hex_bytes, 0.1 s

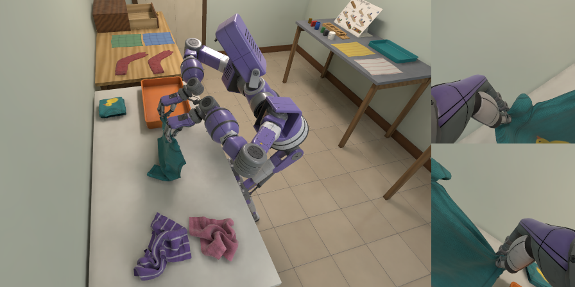R -222 846 1020, -36 93 -10, -89 -37 -27, 0, tips 16 37 125, 21 50 126, 6 50 125, -12 47 122. L -156 773 796, -36 93 -11, 89 38 26, 0, tips 17 -38 125, 22 -51 126, 5 -48 126, -12 -48 122. Base. Camera 1034, 4 71 70, 100 -5 0

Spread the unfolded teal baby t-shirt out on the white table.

80580B805800800800FFF800800800800800800800800800800800800800800800800800800FFF800800800800800800800800800800800800800800800
